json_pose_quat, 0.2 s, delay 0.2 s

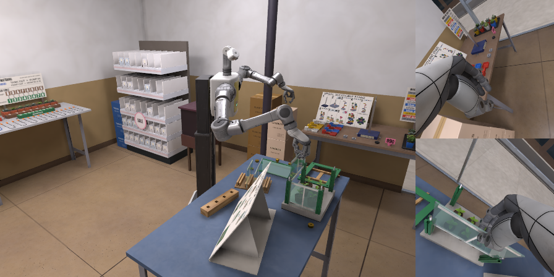R 525 -680 245, -9 4 -100, 90 -42 -9, 0, tips 18 45 133, 26 58 132, 8 59 130, -11 43 71. L 521 457 236, 0 0 -100, -98 -19 0, 18, tips 16 -34 134, 26 -68 135, 7 -68 135, -11 -44 71. Base. Camera 370 -2012 851, -21 90 -37, 98 22 -2
{"right": {"position": [0.525, -0.680, 0.245], "rotation": [0.039, -0.841, -0.538, 0.027], "gripper": 0.000, "thumb": [0.018, 0.045, 0.133], "index": [0.026, 0.058, 0.132], "middle": [0.008, 0.059, 0.130], "ring": [-0.011, 0.043, 0.071]}, "left": {"position": [0.521, 0.457, 0.236], "rotation": [0.000, 0.773, -0.635, 0.001], "gripper": 0.018, "thumb": [0.016, -0.034, 0.134], "index": [0.026, -0.068, 0.135], "middle": [0.007, -0.068, 0.135], "ring": [-0.011, -0.044, 0.071]}, "base": [0.000, 0.000, 0.000]}

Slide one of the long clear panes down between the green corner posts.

{"right": {"position": [0.526, -0.681, 0.178], "rotation": [0.041, -0.841, -0.538, 0.027], "thumb": [0.023, 0.070, 0.122], "index": [0.022, 0.046, 0.125], "middle": [0.006, 0.047, 0.123], "ring": [-0.011, 0.043, 0.072]}, "left": {"position": [0.521, 0.456, 0.237], "ring": [-0.011, -0.044, 0.072]}}
